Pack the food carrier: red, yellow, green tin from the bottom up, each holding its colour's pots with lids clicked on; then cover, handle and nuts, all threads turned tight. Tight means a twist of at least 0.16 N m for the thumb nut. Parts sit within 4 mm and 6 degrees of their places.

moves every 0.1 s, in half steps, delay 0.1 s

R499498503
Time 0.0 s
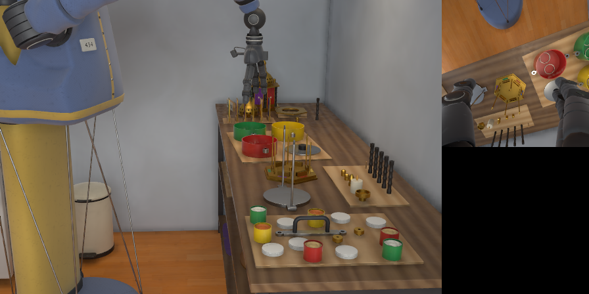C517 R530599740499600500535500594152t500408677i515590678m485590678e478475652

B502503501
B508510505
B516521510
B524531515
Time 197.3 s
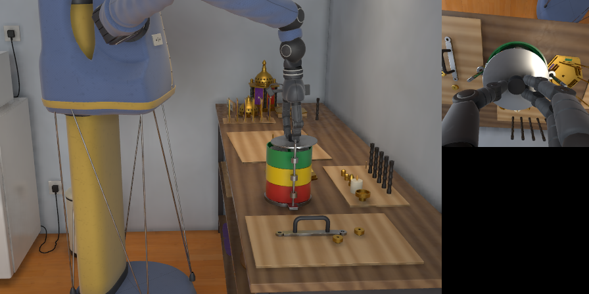C517 R557616664507600501494499600026t500475676i515524678m485523677e474494599

R482498503
R489496504
R492498502
R496502501500500506500
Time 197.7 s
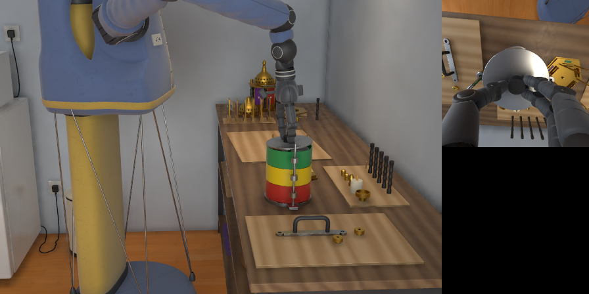C517 R553616664509600502494499600026t500475676i515524678m485523677e469496596

R501506502500500513500
R503506503498500515500e538490522
R505506503497500511500
hold
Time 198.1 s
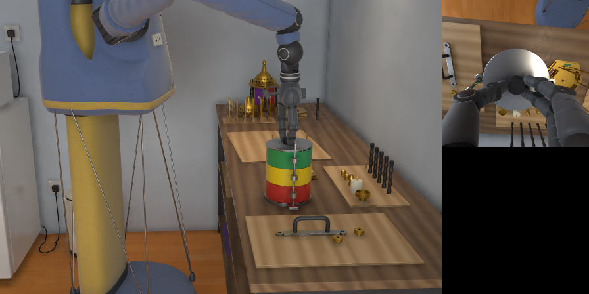C517 R554618664501600501494499600026t500475676i515524678m485523677e473495598

R499498503501500502500
hold
hold
Rt500506498i500493498m500496499
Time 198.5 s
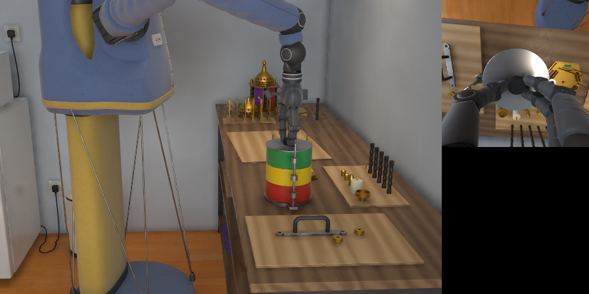C517 R554619664500600502494498600026t500475676i515524678m485523677e475495599

Rt500502500i500498500m500499500
Rt500499500i500501500m500501500
Rt500498500i500502500m500502500
Rt500497500i500503500m500503500
Rt500496500i500504500m500504500
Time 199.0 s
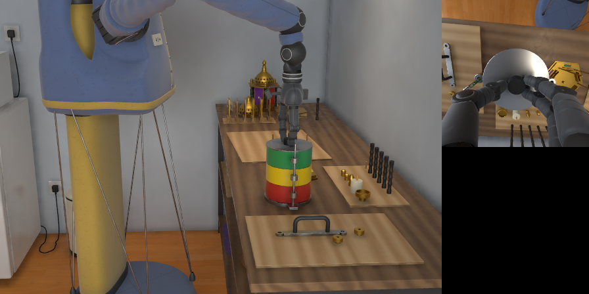C517 R554619664500600502494498600031t500472676i515526678m485525677e476495600

Rt500493500i500507500m500508500
hold
Rm500505501
hold
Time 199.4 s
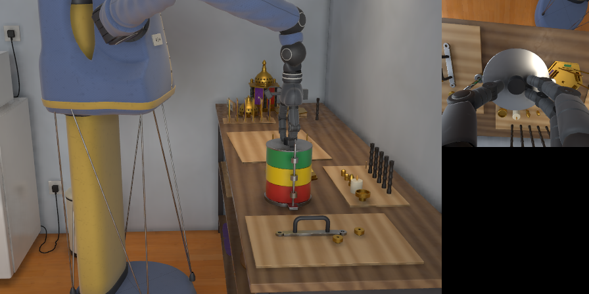C517 R554619664500600502494498600043t500466676i515532678m485532677e476495600

R497494503
R496474501
R496450499497496499500
R486438490497484499500
R477444480500470500500t500504500i500496500m500495500e458480486
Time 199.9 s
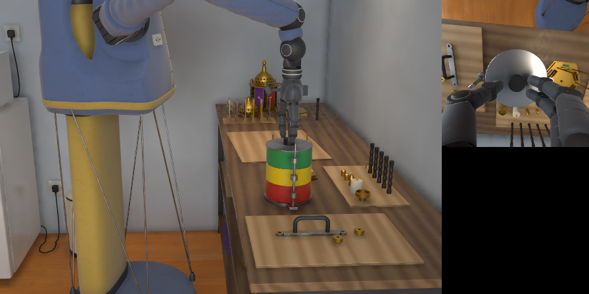C517 R554614664500600501493499600045t500465676i515533678m485533678e474493599

R471464474500464500500t500502500i500498500m500498500
R471484474498462501500t500505499i500495499m500495499
R470500472498462501500t500501500i500499500m500499500
R473506473500462500500t500504499i500497499m500496499
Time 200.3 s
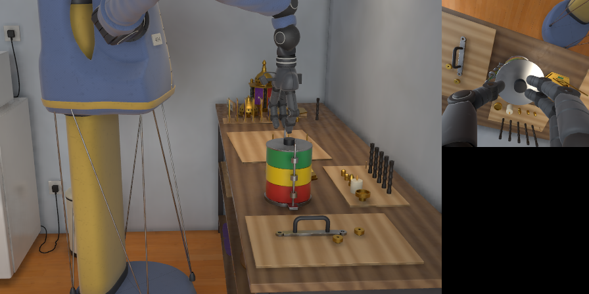C517 R548606658500600501465499594038t500469676i515530678m485529678e463491595

R471510474500462500500t500501500i500499500m500499500e466514484
R469510474498460501500t500502500i500498500m500498500
R471510474498462501500t500498501i500501501m500501501
R475510472498462501500t500502500i500498500m500498500
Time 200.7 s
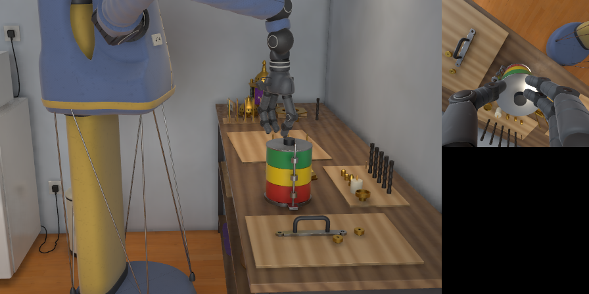C517 R543609652500600501443499582035t500471676i515528677m485528678e457492592

R478510471498462501500t500499501i500500501m500501500
R483510472500462500500
R487512473500462500500i500501500e476514489
R489512472498462501500e481508491
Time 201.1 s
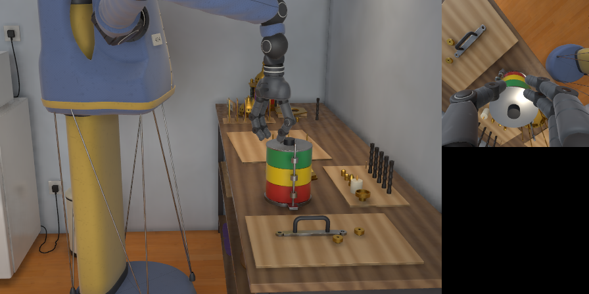C517 R538611646500600501423499563035t500470677i515528678m485528678e451496589

R492512473498460501500e483508493
R494512473500462500500
R499512471500462500500
R501512470498462501500
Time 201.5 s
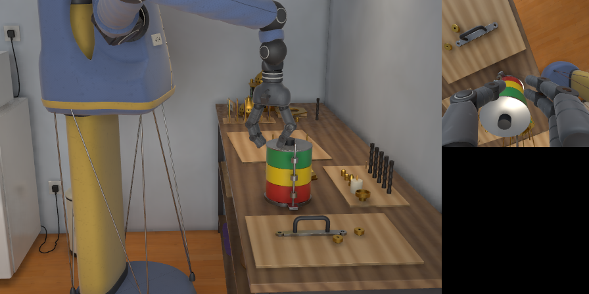C517 R537615639499600501407499536036t500470677i515529678m485528678e447498588

R504514472498462501500
R506514471497462499500
R508512470499460498500e495506497
R508512470500460500500e497502499
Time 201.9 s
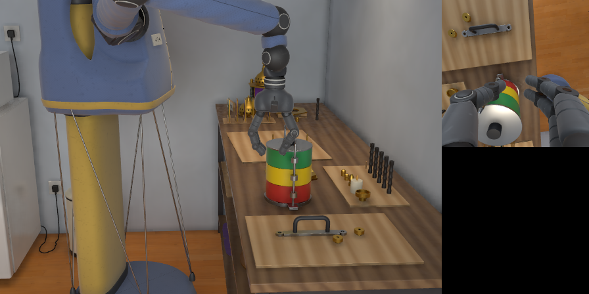C517 R538619632499600500400499508036t500470677i515529678m485528678e446500587

R512512471500462500500e502504499
R512514471497462499500e501522496
R514512471497462499500e500534492
R514514471499462498500e503526495
